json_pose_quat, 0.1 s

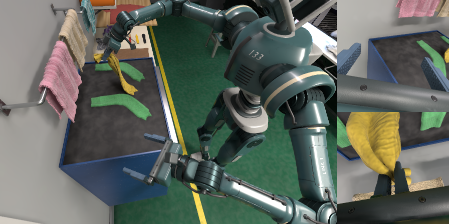R 664 -285 1132, 62 4 -79, -5 100 1, 7. L 535 264 1161, 80 -54 -24, -56 -83 0, 110. Base. Camera 506 489 1639, -14 -60 -79, -98 18 4
{"right": {"position": [0.664, -0.285, 1.132], "rotation": [0.326, -0.022, 0.945, 0.011], "gripper": 0.007}, "left": {"position": [0.535, 0.264, 1.161], "rotation": [0.182, 0.755, -0.230, 0.587], "gripper": 0.110}, "base": [0.000, 0.000, 0.000]}

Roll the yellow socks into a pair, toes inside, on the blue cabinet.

{"right": {"position": [0.646, -0.277, 1.162], "rotation": [0.344, -0.034, 0.938, 0.017], "gripper": 0.006}}
